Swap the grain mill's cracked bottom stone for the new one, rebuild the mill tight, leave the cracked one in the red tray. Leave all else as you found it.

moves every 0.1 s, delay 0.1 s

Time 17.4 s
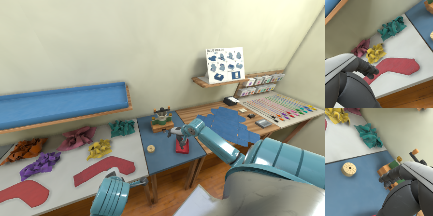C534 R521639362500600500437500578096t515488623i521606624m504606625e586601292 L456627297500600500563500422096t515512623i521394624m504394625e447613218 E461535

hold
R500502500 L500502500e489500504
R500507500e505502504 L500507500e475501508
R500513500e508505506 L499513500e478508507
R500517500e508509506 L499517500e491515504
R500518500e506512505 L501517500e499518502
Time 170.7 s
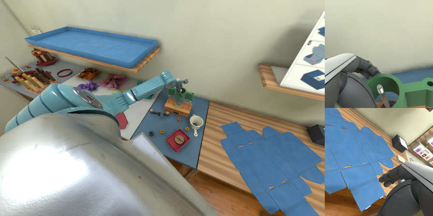C549 R633634220500600500574500568096t515488623i521606624m504606625e571591146 L533624394542591498494500400071t516497625i524411626m506410625e449587332 E547550

hold
L500498500
hold
hold
hold
L500498501t502461494
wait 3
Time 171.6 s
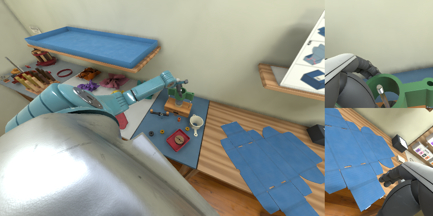C549 R633634220500600500574500568096t515488623i521606624m504606625e571591146 L533624395542591498494500400071t516497625i524411626m506410625e449587332 E547550

L500502499500501501500
L500505499
L500505499
hold
L500499500
hold
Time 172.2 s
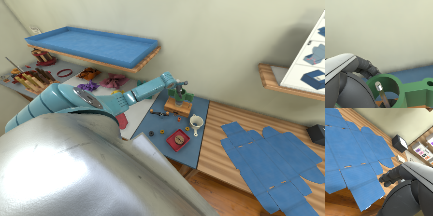C549 R633634220500600500574500568096t515488623i521606624m504606625e571591146 L533625394541591497493500400071t516497625i524411626m506410625e449588332 E547550

hold
L500500500t501461494
L500501500
L500505500
L499507499
L499505499
hold
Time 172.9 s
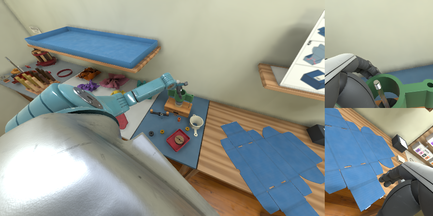C549 R633634220500600500574500568096t515488623i521606624m504606625e571591146 L533628394541591497493500400071t514496625i524411626m506410625e449588331 E547550

hold
L500499500
hold
L500503500e500498502
L500511500
L500520500
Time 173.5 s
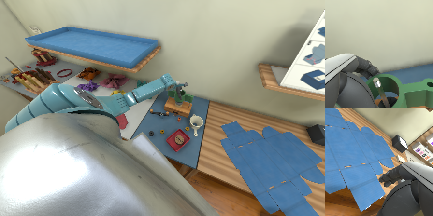C549 R633634220500600500574500568096t515488623i521606624m504606625e571591146 L533629394541591497493500400071t514496625i524411626m506410625e450588331 E547550

L500528500
L499529500
L499525500
L500518499
L500512500
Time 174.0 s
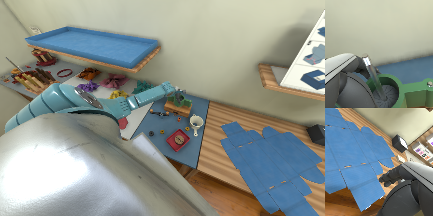C549 R633634220500600500574500568096t515488623i521606624m504606625e571591146 L533643394541591497493500400071t514496625i524411626m506410625e452592328 E547550

L500506500
L500502500
hold
hold
L500500500500501501500t502470497i499514499m500515498
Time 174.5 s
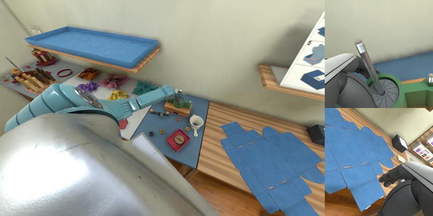C549 R633634220500600500574500568096t515488623i521606624m504606625e571591146 L533645394541591497493500400071t514496625i524411626m506410625e453593328 E547550

Lt500490500i500505500m500505500
L500499500500500500500t500501500i500499500m500499500
Lt500501500i500499500m500499500
Lt500501500i500498500m500498500
L499500499t500501500i500498500m500498500
Lt500505500i500494500m500495500
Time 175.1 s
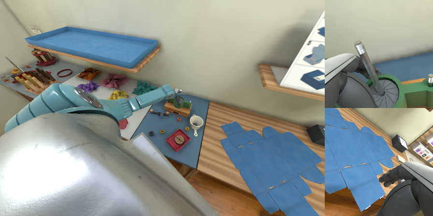C549 R633634220500600500574500568096t515488623i521606624m504606625e571591146 L533645394541591497493500400077t514500624i524408625m506407625e453592328 E547550

L499499500t500506500i500493500m500494500
L496493499499498500500t501504500i500495500m500496500
L491486497499496500500t501496500i500503500m500503500
L487484493500493500500t501489500i500511500m500510500
L484486488500490500500t500488500i500511500m500512500
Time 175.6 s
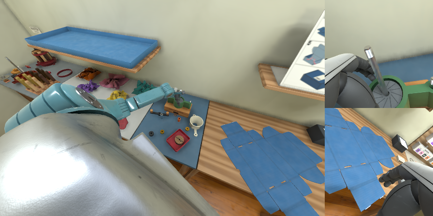C549 R633634220500600500574500568096t515488623i521606624m504606625e571591146 L530641393541591499498500400078t515500624i524407626m506406625e449592327 E547550

L486489481500489500500t500488500i500511500m500512500
L490491477500489500500t500488500i500511500m500504500e488507488
L495494474500489500500t500489500i500511500m500496500e494508488
L498497473500489500500t500490500i500506500
L501500473500489500500t500495499m500508499
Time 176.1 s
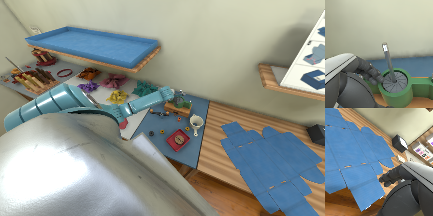C549 R633634220500600500574500568096t515488623i521606624m504606625e571591146 L525636381541591508519500402049t515482624i524424626m506412625e444597320 E547550

L503503473500489500500t500501500i500503500m500503500
L505507474500489501500t500499500i500504500m500506500
L507511476500489500500m500508500
L507516479500489500500t500495499i500504499m500504499
L506519482500489500500t501480496i499510498m500509498
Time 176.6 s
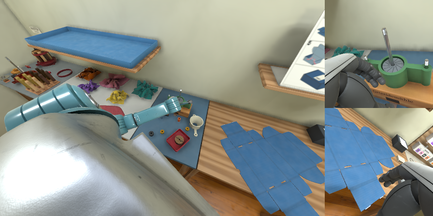C549 R633634220500600500574500568096t515488623i521606624m504606625e571591146 L527640369539591516538500408038t515479624i524428625m506423625e450604310 E547550

L505522485500489500500t500500501i500499500m500503500
L504524489500489500500t500505501m500503501
L503526493500489500500m500501501e516505490
L503526495500490500500
L501524498500492500500
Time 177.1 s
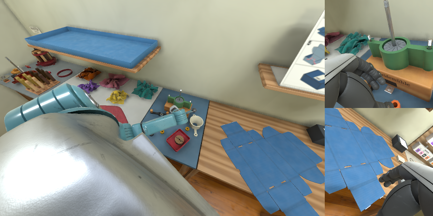C549 R633634220500600500574500568096t515488623i521606624m504606625e571591146 L529653364535591523556500417035t515478624i524428625m506427625e459607303 E547550

L500520499500495500500
L500512500
hold
hold
hold
L503507502
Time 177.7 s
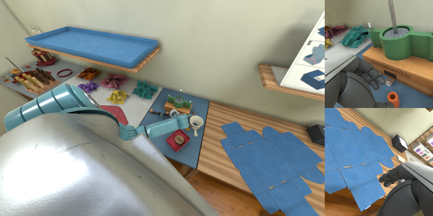C549 R633634220500600500574500568096t515488623i521606624m504606625e571591146 L529659364534591525559500420036t515478624i524428625m506427625e461608302 E547550

L506515504t500498500i500502500m500502500
L508518505t500495500i500505500m500505500
L507516505
L504510503t500496500i500505500m500505500
Lt500497500i500505500m500505500
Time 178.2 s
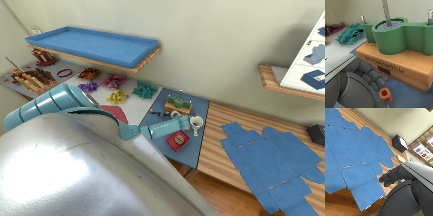C549 R633634220500600500574500568096t515488623i521606624m504606625e571591146 L532666366534591525559500420027t516474624i524432625m506432625e467607302 E547550

Lt500497500i500505500m500505500
Lt499497500i500505500m500505500
Lt499496500i500505500m500505500
Li500505500m500505500
Lt500501500i500505500m500499500
